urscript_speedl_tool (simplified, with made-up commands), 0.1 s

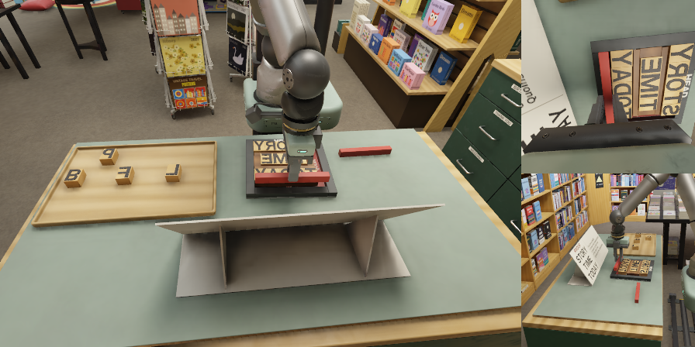R 80 426 442, 0 100 0, -4 0 100, 15. Camera 498, 1 70 72, 100 -2 0

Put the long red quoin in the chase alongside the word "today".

speedl(in_tool([0.002, -0.001, 0.044, 0.00, 0.00, 0.00]), a=5)
rq_move(237)
